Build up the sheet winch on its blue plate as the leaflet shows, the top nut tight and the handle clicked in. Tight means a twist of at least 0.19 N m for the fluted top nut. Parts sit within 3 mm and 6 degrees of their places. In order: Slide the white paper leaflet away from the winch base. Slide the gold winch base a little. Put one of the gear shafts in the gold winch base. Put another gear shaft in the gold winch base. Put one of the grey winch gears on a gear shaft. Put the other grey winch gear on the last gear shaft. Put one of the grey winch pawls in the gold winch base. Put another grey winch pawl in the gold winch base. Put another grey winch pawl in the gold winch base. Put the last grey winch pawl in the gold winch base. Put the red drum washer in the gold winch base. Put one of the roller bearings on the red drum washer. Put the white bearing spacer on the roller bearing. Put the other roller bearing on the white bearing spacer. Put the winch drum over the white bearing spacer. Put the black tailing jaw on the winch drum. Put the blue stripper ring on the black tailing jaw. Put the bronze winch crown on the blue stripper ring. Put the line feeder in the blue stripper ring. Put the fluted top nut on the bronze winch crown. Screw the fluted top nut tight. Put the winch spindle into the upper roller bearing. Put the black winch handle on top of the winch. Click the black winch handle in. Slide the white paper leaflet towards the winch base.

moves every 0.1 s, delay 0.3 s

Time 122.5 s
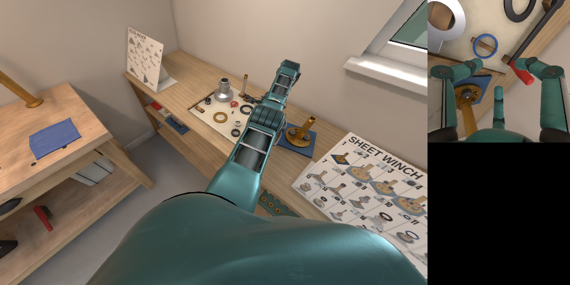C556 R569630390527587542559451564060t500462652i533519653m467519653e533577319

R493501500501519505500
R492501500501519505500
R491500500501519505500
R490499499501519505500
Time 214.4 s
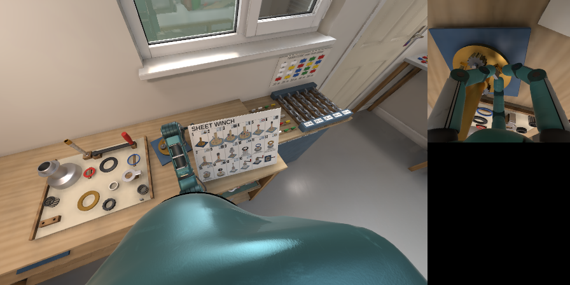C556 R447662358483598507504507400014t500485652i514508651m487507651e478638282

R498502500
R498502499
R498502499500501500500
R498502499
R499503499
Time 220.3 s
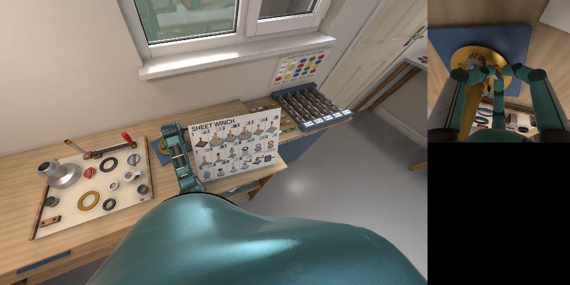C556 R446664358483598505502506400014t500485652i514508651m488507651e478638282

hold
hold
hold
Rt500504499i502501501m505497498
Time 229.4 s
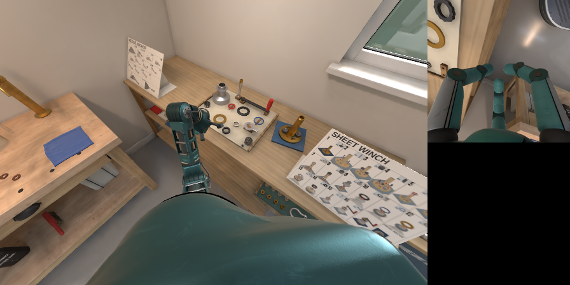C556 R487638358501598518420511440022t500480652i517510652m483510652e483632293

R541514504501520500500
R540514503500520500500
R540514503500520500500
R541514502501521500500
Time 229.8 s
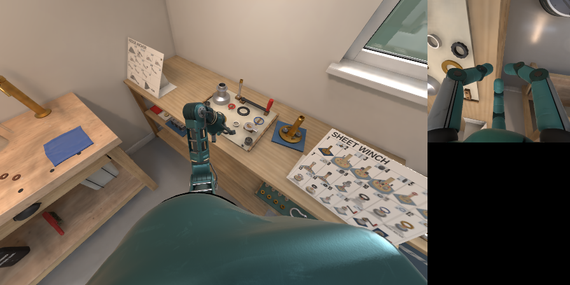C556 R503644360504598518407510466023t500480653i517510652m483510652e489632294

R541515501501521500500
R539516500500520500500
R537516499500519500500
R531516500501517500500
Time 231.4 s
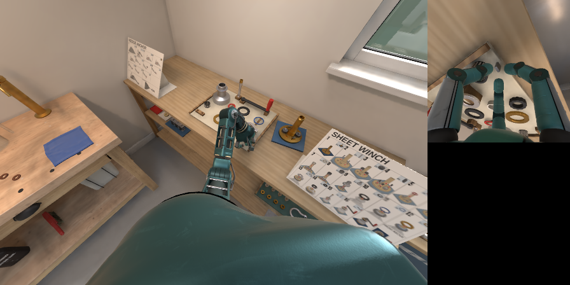C556 R538665361513598512404509528023t500480653i517510652m483510652e502630297

hold
hold
hold
Rt500505500i496498500m504498500
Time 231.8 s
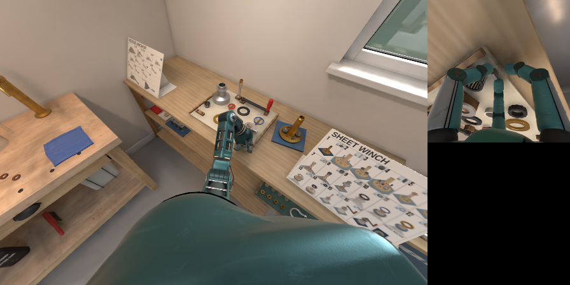C556 R537669361514598512404510528023t500480653i517510652m483510652e502631296

hold
Rt500502499i499499499m502499499
Rt500504497i495497497m506497497
Rt500508496i491495495m510495495
Rt500508497i491495496m510494495
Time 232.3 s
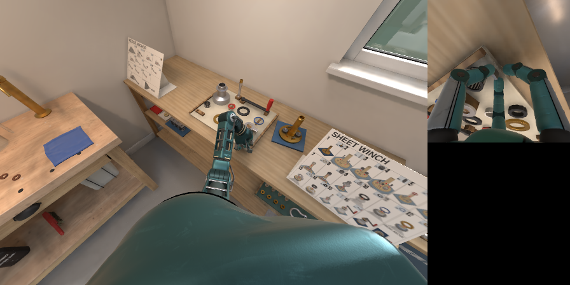C556 R537669361514598512404510528016t500484653i514508652m485508652e502631296

hold
hold
hold
Ri506503503
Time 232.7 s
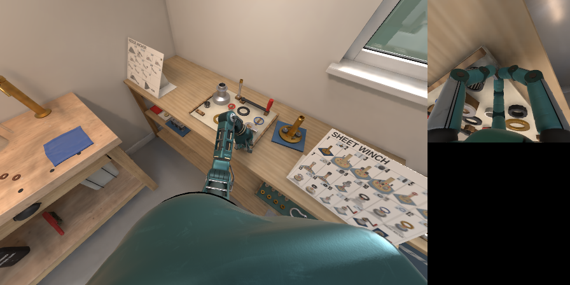C556 R537669361514598512404510528007t500485652i506503647m487507651e502631296

Ri505503503
Ri505503503
Ri505503502
hold
Ri504502501
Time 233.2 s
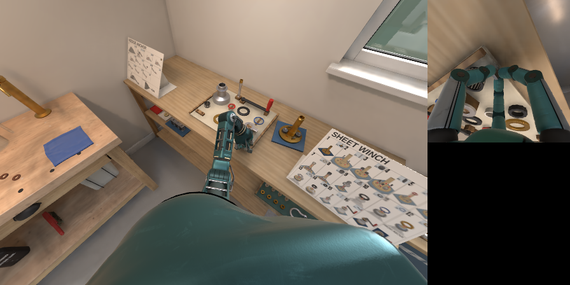C556 R537669361514598512404510528010t500485652i509505650m487507651e502631296

Ri504502501
hold
hold
R500491500
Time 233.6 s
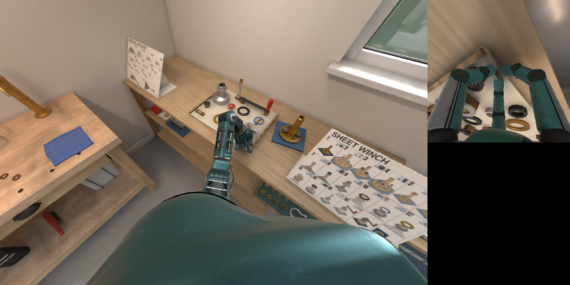C556 R537669361514598512404510528014t500485652i514508651m487507651e502631296

R501483501500499500500
R505477502501496500500
R510476503501493500500
R514475503501490499500
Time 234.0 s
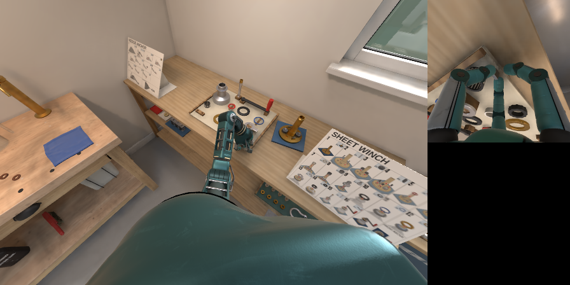C556 R537666361514598512404510528016t500485652i516509652m487507651e502630296

R516475502500489499500
R513479501500490499500
R509484501501493499500
R504491500501496499500
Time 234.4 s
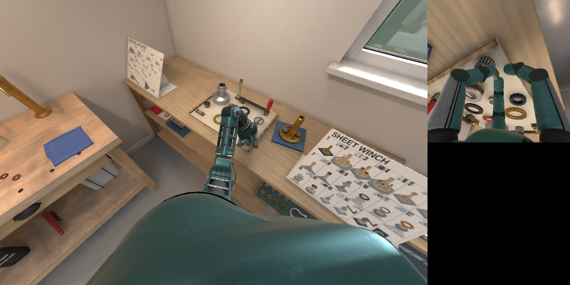C556 R542656362513598515402510517016t500485652i516509652m487507651e505629298

hold
hold
hold
hold
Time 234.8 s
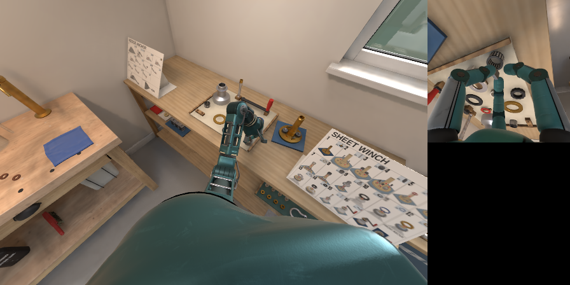C556 R545651362512598517401511508016t500485652i516509652m487507651e506628298

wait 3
B503500500
B513500498
B527500494
R499502503 B541500490
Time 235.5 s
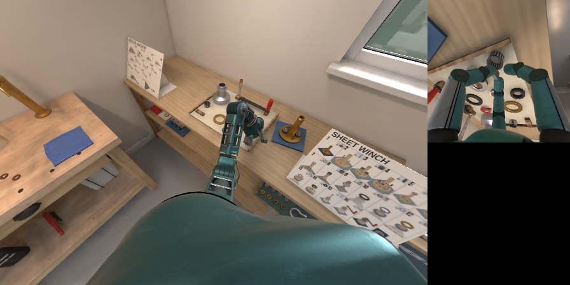C556 R545651362513598517401511509016t500485652i516509652m487507651e506628298

R498503505499500500500 B552499487
B560499485
B564499485
B565499485
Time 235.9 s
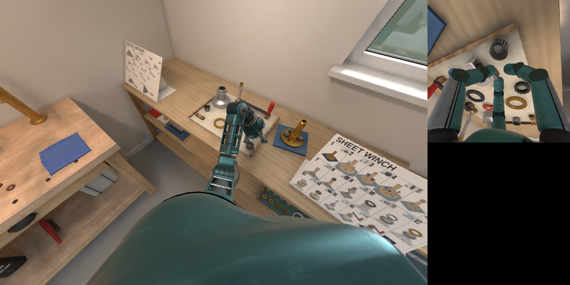C556 R545651362512598517401511509016t500485652i516509652m487507651e506628298

B562499485
B556499487
B546499490
R501499498 B534500492
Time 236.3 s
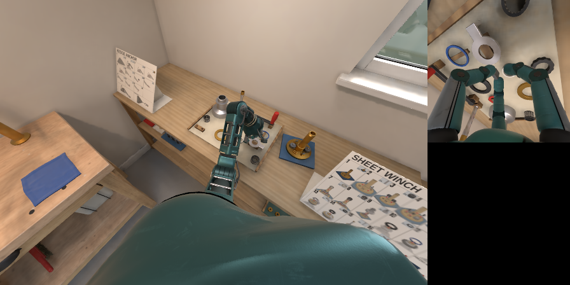C556 R545651362512598516401511508016t500485652i516509652m487507651e506628298

B519500496
B507500496
B500500486
B499500470
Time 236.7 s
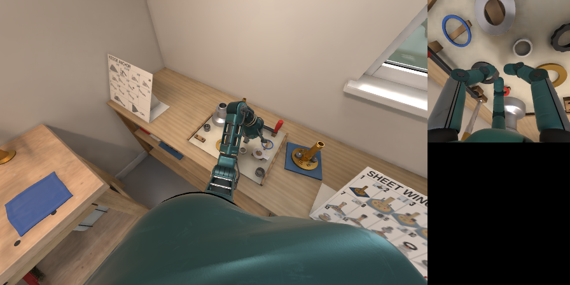C556 R545651361512598516401511508016t500485652i516509652m487507651e507628297

R501500499 B499500453
R502501501 B500500440
B500500431
B500500426
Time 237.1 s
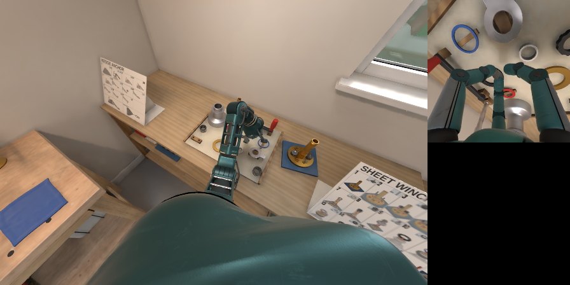C556 R545651362512598516401511509016t500485652i516509652m487507651e506628298

B500500426
R500499499 B500500430
B500500440
B500500452
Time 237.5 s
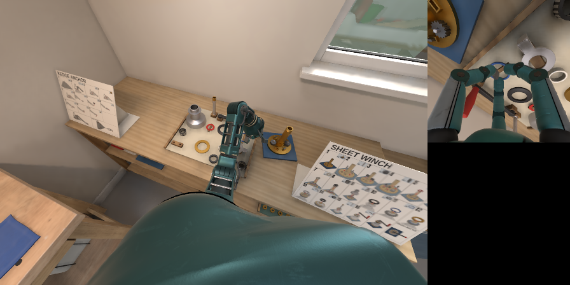C556 R545651362512598516401511509016t500485652i516509652m487507651e506628298

R499500500 B500500467
B500500484
R498500500
hold
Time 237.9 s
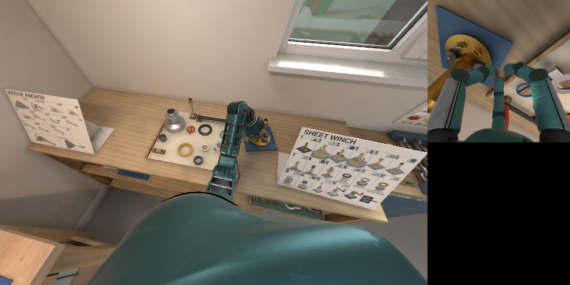C556 R545651362512598516401511508016t500485652i516509652m487507651e506628298

hold
hold
R500500500
hold
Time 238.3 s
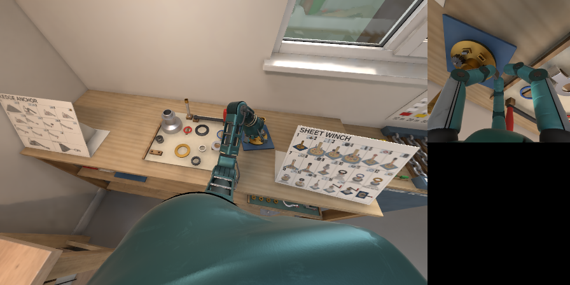C556 R545651362512598516401511508016t500485652i516509652m487507651e506628298

hold
R506501500500497500500
R512502500500494500500
R517503501499491501500
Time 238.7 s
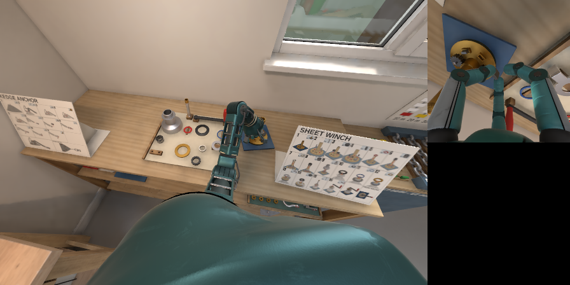C556 R545651362512598516401511509016t500485652i516509652m487507651e506628298

R518503502499489501500
R517504503499490501500
R513506505500493501500
R510510510500496501500
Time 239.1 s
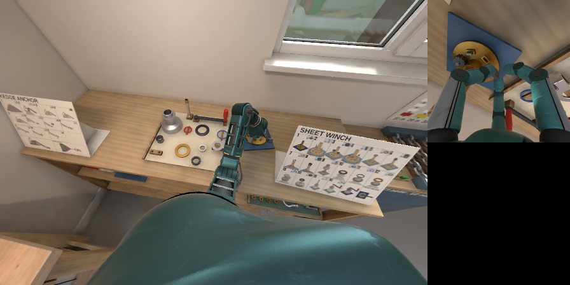C556 R551652362509598516401510497016t500485652i516509652m487507651e510628297

R508514514
R505515512
R503513508
R501508503
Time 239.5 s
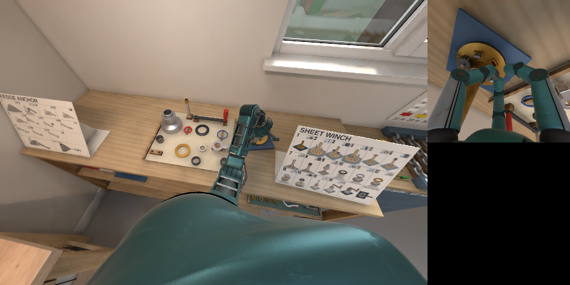C556 R555656366507598516401508490016t500485652i516509652m487507651e513627298

hold
hold
R500500500
R500501500
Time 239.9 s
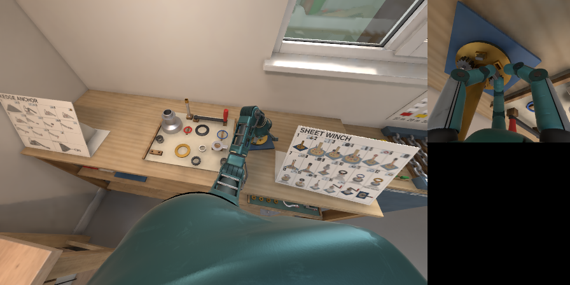C556 R556660368507598516401509490016t500485652i516509652m487507651e513626298

R501503498500500499500
R502504496500501499500
R502504496
R501502498
R500503500
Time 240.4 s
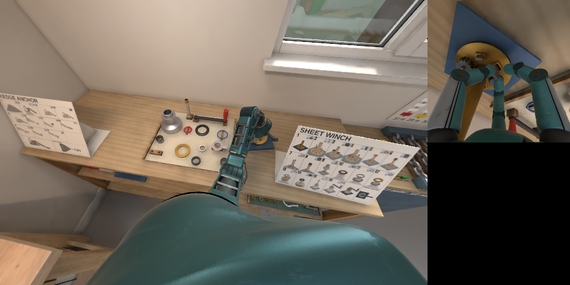C556 R556661367508598516401510490016t500485652i516509652m487507651e513627297

R499503502
hold
hold
hold
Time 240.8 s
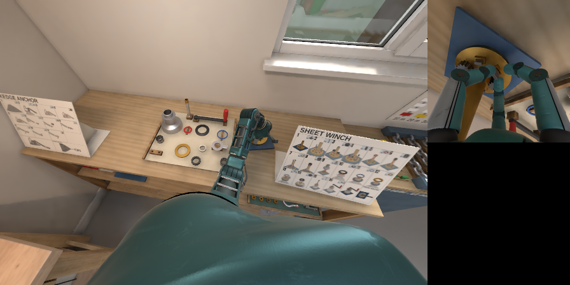C556 R557662367508598516401510491016t500485652i516509652m487507651e512627297

R500500500
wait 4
R500500501
R499501502
R499502502
R499503502
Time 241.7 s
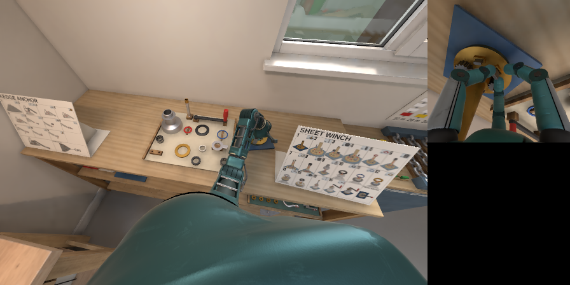C556 R557662367508598516401510491016t500485652i516509652m487507651e512627297

hold
R500500500
R501500499
hold
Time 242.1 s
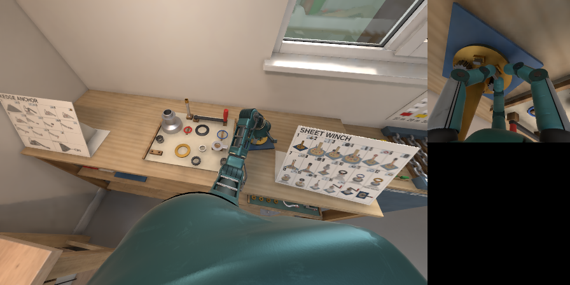C556 R556663368508598516401510491016t500485652i516509652m487507651e512627298

hold
hold
hold
R500500501
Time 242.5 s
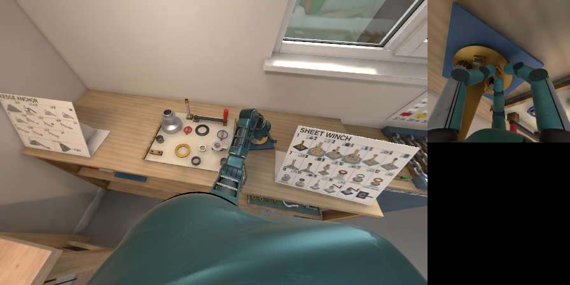C556 R557663368508598516401510491016t500485652i516509652m487507651e512627298

hold
R499500501
hold
R499500500
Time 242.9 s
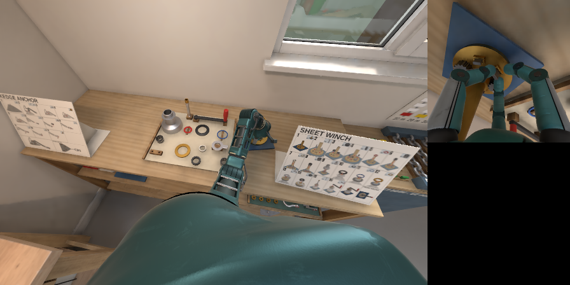C556 R557663368508598516401510491016t500485652i516509652m487507651e512627298

R499500499
hold
hold
R500500499
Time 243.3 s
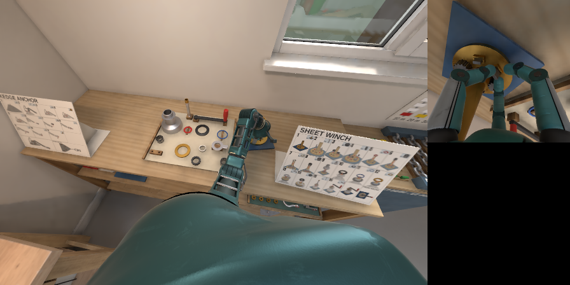C556 R556663368508598516401510491016t500485652i516509652m487507651e512627298

hold
R501500499
hold
R501500500
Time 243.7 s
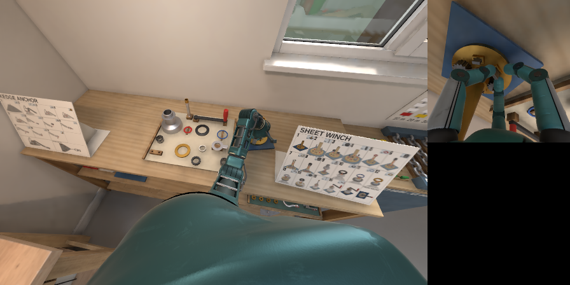C556 R556664368508598516401510491016t500485652i516509652m487507651e512627297

R501500500
hold
R500501501
hold
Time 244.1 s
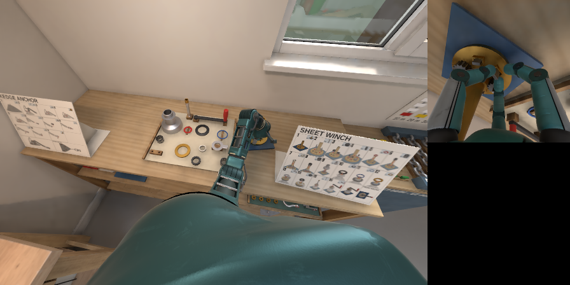C556 R556664368508598516401510491016t500485652i516509652m487507651e512627297

hold
hold
R500501500
R500502499
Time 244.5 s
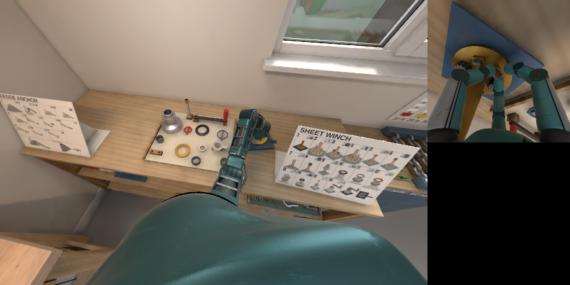C556 R557664368508598516401510491016t500485652i516509652m487507651e512627297

hold
hold
hold
Rt500503499i501501501m505497498
